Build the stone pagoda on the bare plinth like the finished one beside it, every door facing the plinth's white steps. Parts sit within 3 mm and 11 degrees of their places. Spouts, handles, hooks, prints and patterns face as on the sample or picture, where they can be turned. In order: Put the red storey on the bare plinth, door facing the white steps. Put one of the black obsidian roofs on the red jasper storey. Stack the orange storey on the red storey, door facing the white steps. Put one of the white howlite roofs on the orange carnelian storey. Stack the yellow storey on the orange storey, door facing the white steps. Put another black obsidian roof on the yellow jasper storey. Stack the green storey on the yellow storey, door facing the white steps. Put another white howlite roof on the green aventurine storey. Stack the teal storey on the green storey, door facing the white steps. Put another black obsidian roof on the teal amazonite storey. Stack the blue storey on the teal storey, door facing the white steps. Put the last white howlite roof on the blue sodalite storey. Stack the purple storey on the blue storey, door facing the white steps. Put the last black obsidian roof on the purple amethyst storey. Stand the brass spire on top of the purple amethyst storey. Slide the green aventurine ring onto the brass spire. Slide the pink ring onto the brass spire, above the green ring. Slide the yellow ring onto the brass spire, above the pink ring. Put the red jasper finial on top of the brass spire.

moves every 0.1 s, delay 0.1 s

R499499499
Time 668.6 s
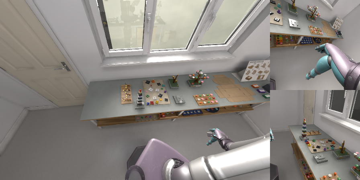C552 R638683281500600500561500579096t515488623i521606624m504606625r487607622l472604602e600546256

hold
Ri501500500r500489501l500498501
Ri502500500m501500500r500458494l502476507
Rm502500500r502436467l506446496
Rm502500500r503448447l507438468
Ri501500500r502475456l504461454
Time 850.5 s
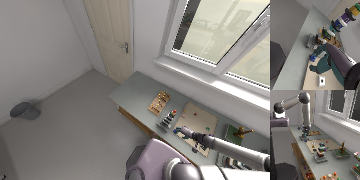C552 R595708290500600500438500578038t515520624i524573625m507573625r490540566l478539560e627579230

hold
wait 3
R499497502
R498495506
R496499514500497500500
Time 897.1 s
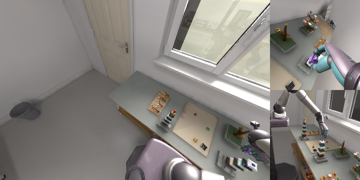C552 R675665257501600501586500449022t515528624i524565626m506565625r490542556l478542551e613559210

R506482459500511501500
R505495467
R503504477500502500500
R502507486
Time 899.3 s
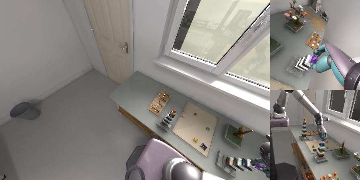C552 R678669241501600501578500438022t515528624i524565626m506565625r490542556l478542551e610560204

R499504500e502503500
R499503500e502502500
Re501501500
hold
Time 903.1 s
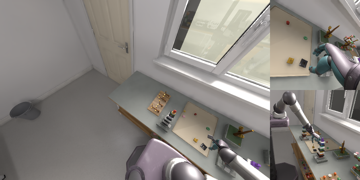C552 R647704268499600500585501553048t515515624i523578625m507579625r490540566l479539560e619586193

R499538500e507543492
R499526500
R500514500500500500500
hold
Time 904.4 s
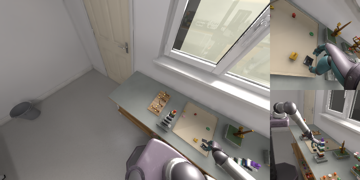C552 R647716269500600500583500556048t515515624i523578625m507579625r490540566l479539560e622599191

R499524502
R499522501
R499516501
hold
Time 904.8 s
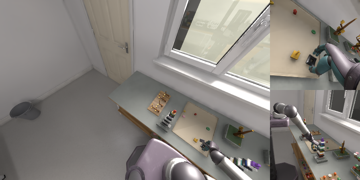C552 R647722269500600500583500556048t515515624i523578625m507579625r490540566l479539560e623605192

hold
R499501500
hold
Rt500506500i500495500m500495500
hold
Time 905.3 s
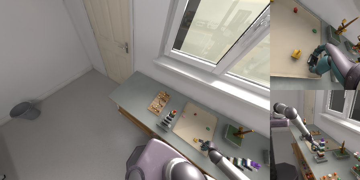C552 R647724269500600500583500556048t515515624i523578625m507578625r490540566l479539560e623607192

R499501500i500495500
Rt500504500i500494500m500495500
Rt500500501m500495500
Rt500499500i500494500m499500500
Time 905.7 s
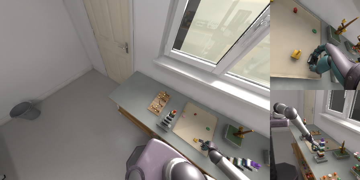C552 R648724269500600500583500556040t515520624i524576626m507574625r490540566l479539560e623607192

Ri500493500
Rt500503499i500498499m500498499
R498502499t500509499i500496499m500495499r500500499l500500499
Rt501513498i499493498m500493498r500500497l500500497
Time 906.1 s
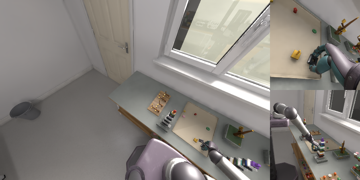C552 R648724269500600500583500556038t515520624i524573626m506573625r490540566l479539560e623607191

Rt501514497i499491498m500493498l501500497
Rm500493498r500500497
Rt501513498r500500497l501501497
hold
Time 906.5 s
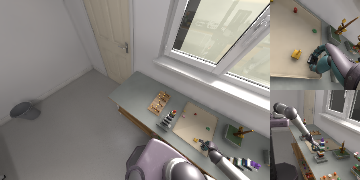C552 R648724269500600500583500556036t515521624i524572625m506572625r491540562l480539556e623607192

Rr500500497
Rr500500497l500500498
R499499500
R499494500r499501497l500500498e498497496
R498486500e498489498
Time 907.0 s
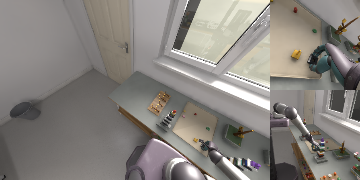C552 R647724269500600500583500556036t515521624i524572625m506572625r491540559l479540553e623607192

R499475500e497477498
R499470500i499493499r500501499l500501499
R499473500
R499481500
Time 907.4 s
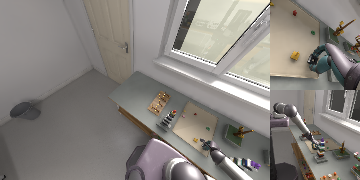C552 R647718269500600500583500556036t515521624i524572625m506572625r490541557l479540552e622602191

Rr500501499l500501499
hold
R499498500
hold
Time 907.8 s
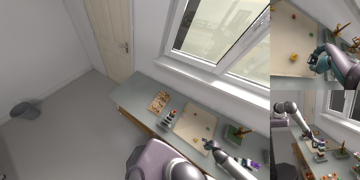C552 R647713269500600500583500556036t515521624i524572625m506572625r490542556l478542551e622597192

hold
R500494499
R501487498
R504473495
R508460491500499500500e487455500
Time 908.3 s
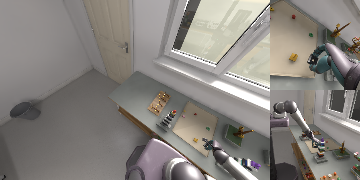C552 R647711269500600500583500556036t515521624i524572625m506572625r490542556l478542551e621593192

R515446486500496500500
R520437481500492500500
R525431477500489500500
R527428475500488501500
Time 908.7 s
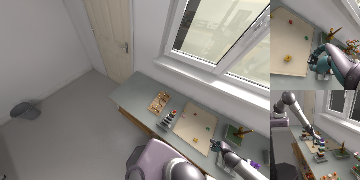C552 R652695265500600500580500561036t515521624i524572625m506572625r490542556l478542551e613571194

R528427474500488501500
R529428474500488501500
R530430473500488501500
R530433472500488501500
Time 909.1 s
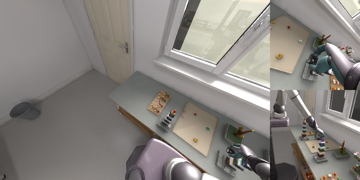C552 R662672256499600500571501571036t515521624i524572625m506572625r490542556l478542551e600549203

R529442472500490501500
R528454473500493500500
R525472475500496500500
R522488479
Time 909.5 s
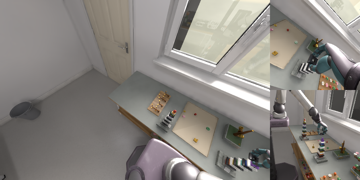C552 R672654247499600499563501578036t515521624i524572625m506572625r490542556l478542551e594543206

R516500484
R510505490
hold
hold
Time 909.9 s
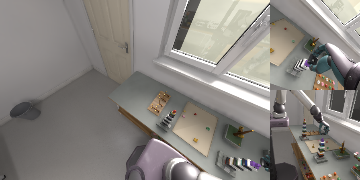C552 R677653242498600499562501578036t515521624i524572625m506572625r490542556l478542551e596545205

hold
R499500500
Rt501514497i500494499r499501500
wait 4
R498500501
hold
hold
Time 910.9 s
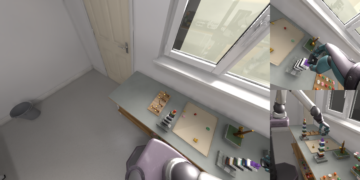C552 R677654242499600499562501578036t515521624i524572625m506572625r489543556l478542551e597546204

hold
R499499500
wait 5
R499503499
R500508498
R500515497500501500500
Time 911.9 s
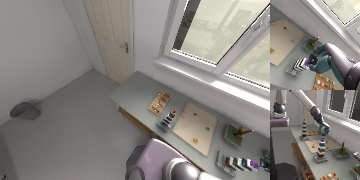C552 R677655242499600499562501578036t515521624i524572625m506572625r489543556l478542551e597547204

R500518497
R500517498
R499513499
R499509500
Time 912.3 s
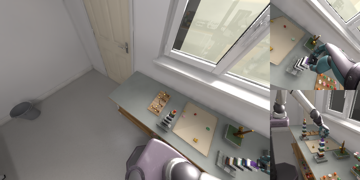C552 R677661241498600499563502578036t515521624i524572625m506572625r489543556l478542551e600550202

R499506500
hold
hold
hold
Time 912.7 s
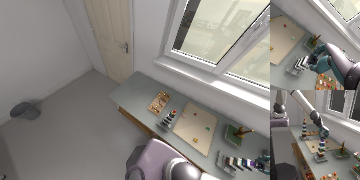C552 R678663241498600499563502578036t515521624i524572625m506572625r489543556l478542551e601551201

hold
R499504500
R499508500
R499511500e506506501
R499509500e505505501
hold
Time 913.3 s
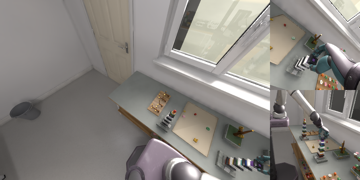C552 R678665241498600499563502578036t515521624i524572625m506572625r489543556l478542551e602552201

R499502500
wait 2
Rt501507499i500497500m500496499
Rt500499500i500499500m500499500
Rt500498500i500502500m500502500
Rt500496500i500504500m500504500
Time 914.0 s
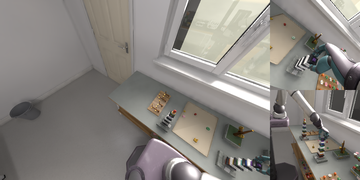C552 R678666241499600499563501578038t515519625i524572626m507572625r489543556l478542551e603553201

Rt500496500i500506500m500506500r500499502l500499501
Rr500500504l501498505
Rr500499505l500499504
Rr500499503l501498504
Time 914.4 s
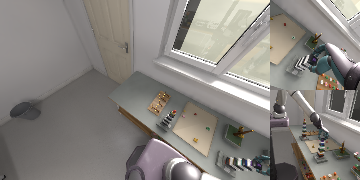C552 R678666241498600499563501578047t515515624i524578626m507578625r490542559l478540553e603553201

Ri499500500r501497504l501499504
Rl501499504
Rt500501500r500499503l500501503
Rr500500502l500500502
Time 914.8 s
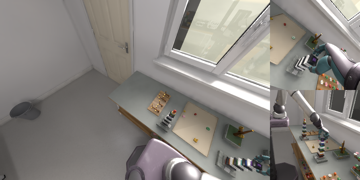C552 R678666241498600499563501578048t515515624i523578626m507578625r490540564l479539558e603553201

R499495500
R499490500r500500502
R499483500t500505500i500495500m500495500
R498476501
